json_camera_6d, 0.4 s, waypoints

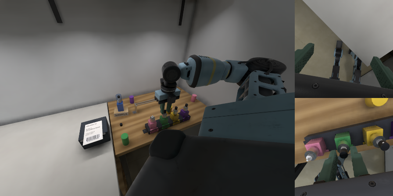R 93 65 515, 0 82 57, 92 -22 33, 26. L -330 175 77, 0 82 57, 54 -48 69, 110. Head -57 34. Camera 460, 0 -82 -57
{"right": {"position": [0.093, 0.065, 0.515], "rotation": [-0.396, -0.521, 0.756, 0.918, -0.222, 0.327], "gripper": 0.026}, "left": {"position": [-0.330, 0.175, 0.077], "rotation": [-0.843, -0.304, 0.444, 0.538, -0.477, 0.694], "gripper": 0.110}, "head": [-1.000, 0.601]}

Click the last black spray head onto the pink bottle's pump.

{"right": {"position": [0.094, 0.061, 0.511], "rotation": [-0.395, -0.524, 0.754, 0.918, -0.222, 0.328], "gripper": 0.026}, "left": {"position": [-0.330, 0.175, 0.077], "rotation": [-0.843, -0.304, 0.443, 0.538, -0.478, 0.695], "gripper": 0.110}, "head": [-0.999, 0.601]}
